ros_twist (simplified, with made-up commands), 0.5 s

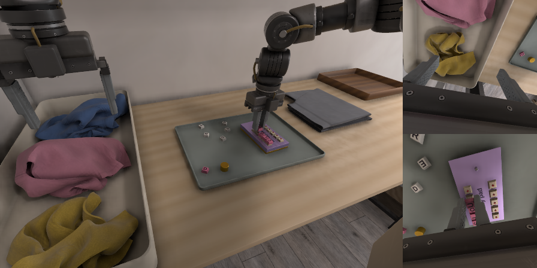R 437 -505 60, 0 0 -100, -39 -92 0, 17. L 550 -35 252, 0 0 -100, -36 -93 0, 110. Camera 192 21 423, 56 -58 -59, -71 -70 1

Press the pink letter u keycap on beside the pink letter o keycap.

right_twist: {linear: {x: 0.000, y: 0.002, z: -0.018}, angular: {x: 0.00, y: 0.00, z: 0.00}}
right_gripper: {position: 0.000}
left_twist: {linear: {x: 0.000, y: 0.000, z: 0.000}, angular: {x: 0.00, y: 0.00, z: 0.00}}
left_gripper: {position: 0.110}
